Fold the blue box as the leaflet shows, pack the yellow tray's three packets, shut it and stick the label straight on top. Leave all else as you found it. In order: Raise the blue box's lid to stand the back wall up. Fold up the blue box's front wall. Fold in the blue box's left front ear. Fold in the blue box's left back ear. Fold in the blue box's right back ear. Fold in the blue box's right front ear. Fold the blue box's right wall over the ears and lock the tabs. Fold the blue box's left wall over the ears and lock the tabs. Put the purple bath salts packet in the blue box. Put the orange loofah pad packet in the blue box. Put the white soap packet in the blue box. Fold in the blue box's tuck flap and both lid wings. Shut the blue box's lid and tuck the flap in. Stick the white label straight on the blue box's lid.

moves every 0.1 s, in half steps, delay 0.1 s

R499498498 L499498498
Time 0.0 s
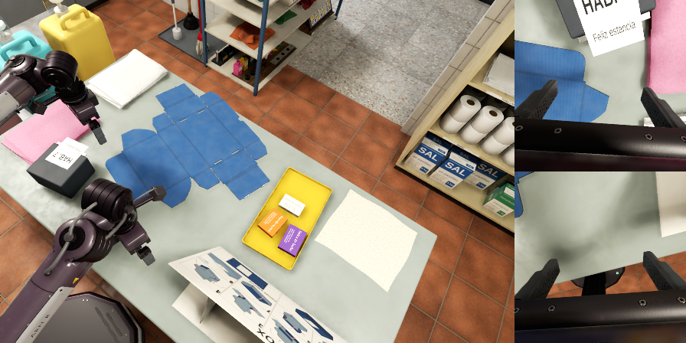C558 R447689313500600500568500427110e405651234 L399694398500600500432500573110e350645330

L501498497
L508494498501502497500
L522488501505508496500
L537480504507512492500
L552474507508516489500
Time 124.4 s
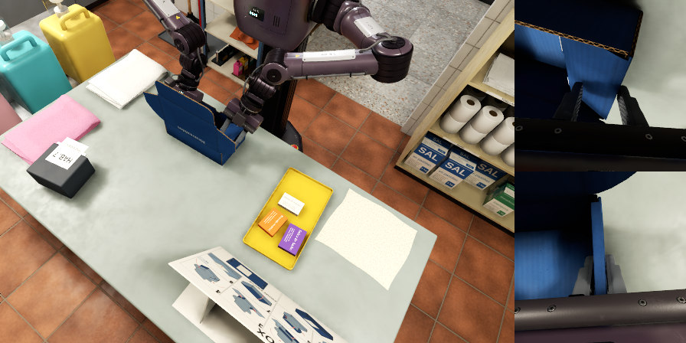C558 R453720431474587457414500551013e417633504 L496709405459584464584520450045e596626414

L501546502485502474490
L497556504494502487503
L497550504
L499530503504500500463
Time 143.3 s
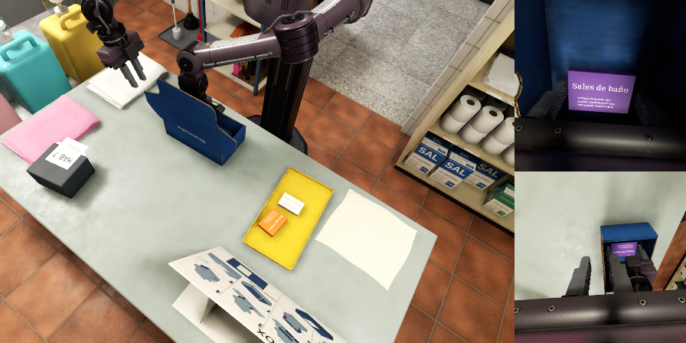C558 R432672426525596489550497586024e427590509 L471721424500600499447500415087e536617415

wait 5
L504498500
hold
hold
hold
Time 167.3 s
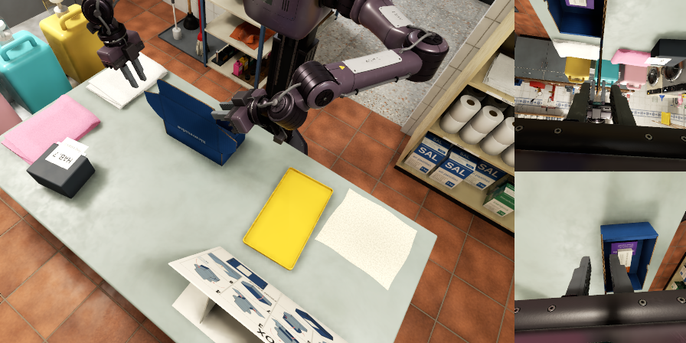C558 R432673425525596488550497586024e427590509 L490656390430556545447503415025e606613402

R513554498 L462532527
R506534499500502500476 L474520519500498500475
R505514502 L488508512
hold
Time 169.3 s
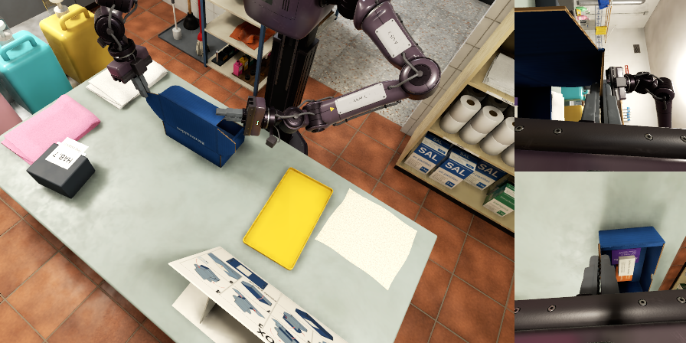C558 R435683425524596488552497585002e425595507 L488675403401487498513403520002e620636410

L496512500458498524500
L500496504499498498524
L504484509534500477500
L505478511558500464500
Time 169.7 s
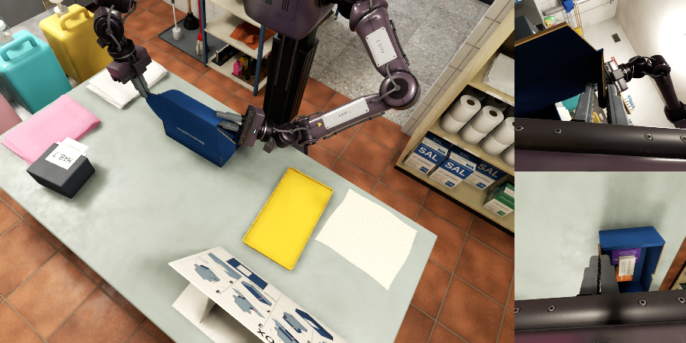C558 R435683424524596488552497585002e425595507 L487677402403475501523411538022e611646409

L503470507572500455500e561426511
L502468504580500449500e553424515
L506468499576500451500
L514468498567500455500
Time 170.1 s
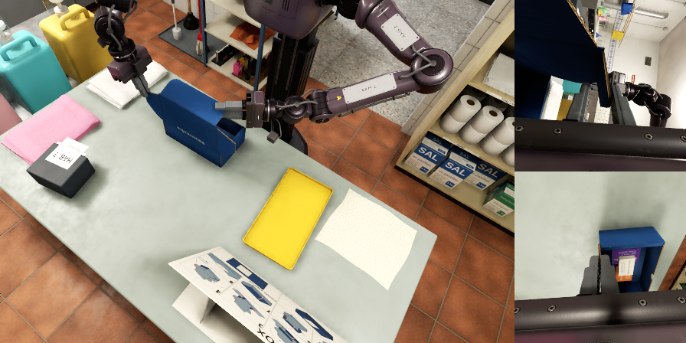C558 R435683425524596489552497585002e425595507 L488670403401510497490402484026e624631411

L538470495547500469500
L555474494520504482500
L542486491475520479500
L522496481436536473500
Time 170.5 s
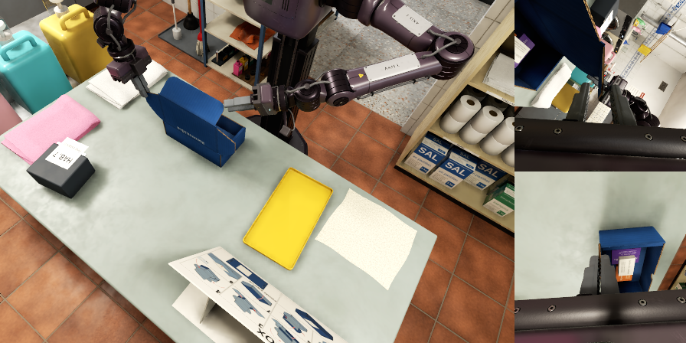C558 R435683425524596489552497585002e425595507 L497664401405532504470413461026e633623418

L510502475424548470500
L508502474424552470500
R499498503499500498500 L510500475425558471500e451462466
L514502478427562472500
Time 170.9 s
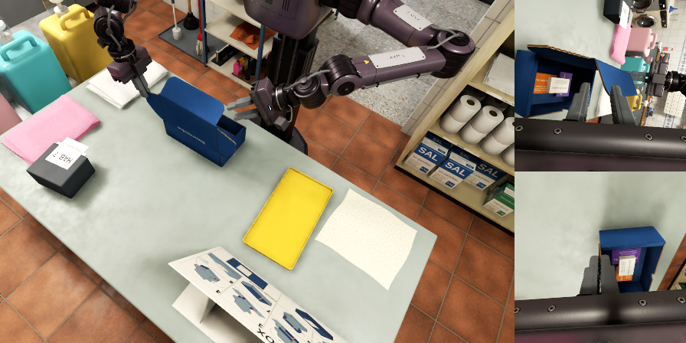C558 R435683425525596489552496585002e426595507 L499664395418556511448419527026e629619415

L513502476433566474500
L514508478437570474500
L509512478442574475500
L504518480449578476500
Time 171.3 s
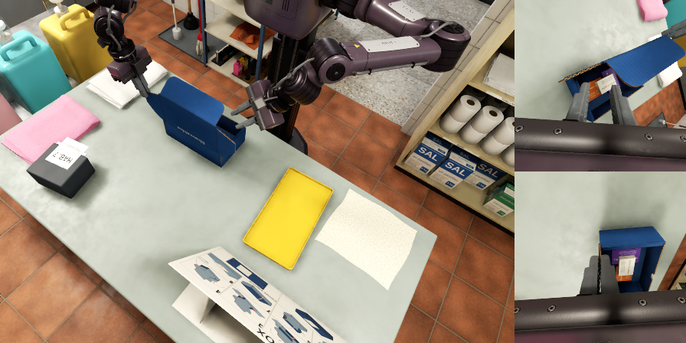C558 R435683425525596489552497585002e425595507 L502666389439578515466457584026e618610408

L502522481456584477500e404444479
L503524483460588477500e399442488
L504522480463590478500e395444497
L505520482470584479500
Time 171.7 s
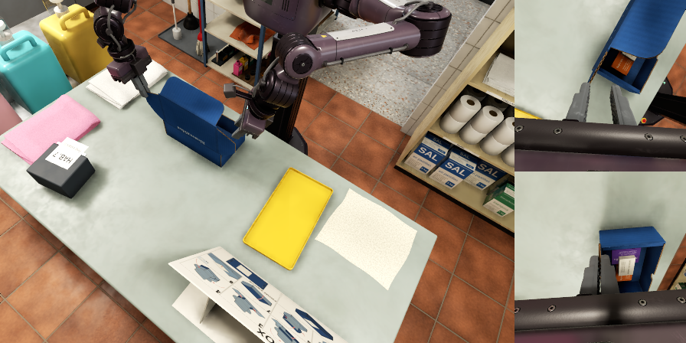C558 R435683425525596489552496585002e425595507 L503671385465592518523489597026e599598404

L504510489483552488500
L502502499494518496500
hold
hold
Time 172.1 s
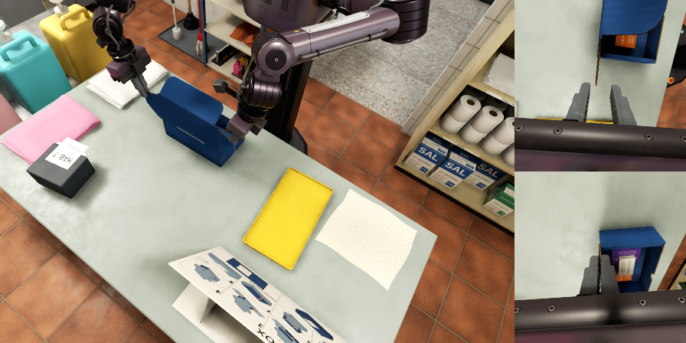C558 R435683425525596489552497585002e425595507 L503673382479596517552496586026e586591404

hold
R501500502
L501500502
L501500502
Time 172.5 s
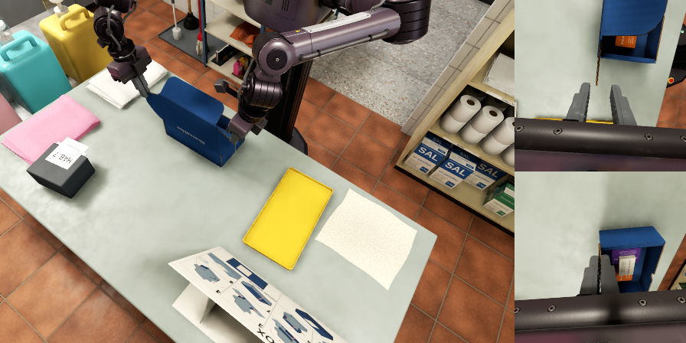C558 R435683425525596489552497585002e425595507 L503673382479596517552496586026e586591404

L501500502
hold
hold
L492526502498502501500
L485550501498504501500
